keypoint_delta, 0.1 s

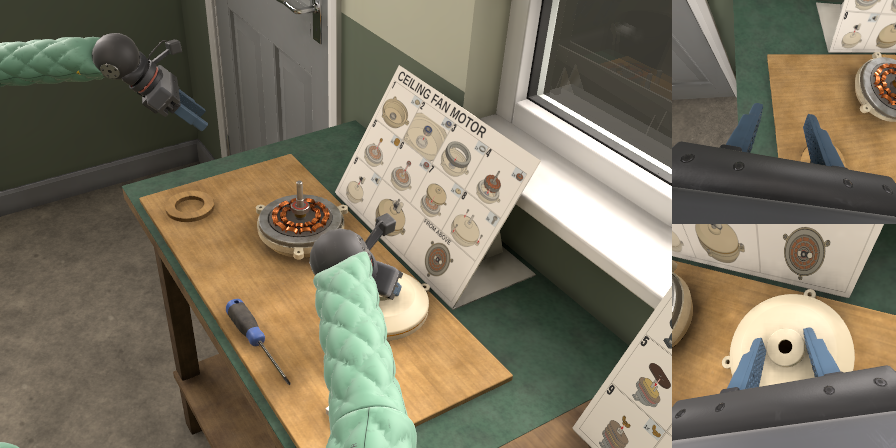R 74 869 1000, 34 74 58, 87 -1 -50, 47. L -287 778 1424, 68 72 15, 22 0 -98, 50. Base. Camera 936, 0 60 80, 100 0 0

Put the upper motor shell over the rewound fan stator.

R497466503510500495493499505 L500500500500500500500500500 B500500500
